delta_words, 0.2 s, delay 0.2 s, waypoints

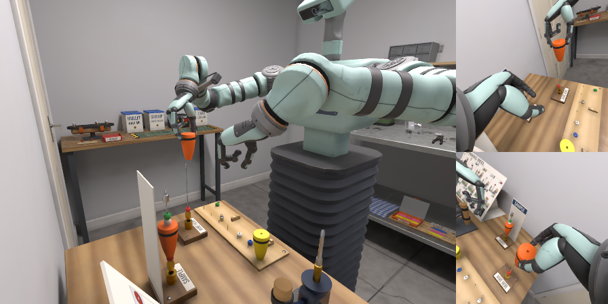R -104 131 597, 27 94 -22, -64 1 -77, 19, tips 12 16 105, 13 59 105, 5 37 55. L 16 159 455, 0 91 42, 100 0 0, 12, tips 13 -22 104, 12 -56 105, 5 -36 62. Base. Camera 407, 0 28 96, 100 -1 0

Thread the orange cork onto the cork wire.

R left 4 up 6 near 15 tipaway 0 close 15t500508499i501494499m500500501 L away 1 ccw 1 open 2t500501500i501500501m500500500 B500500500
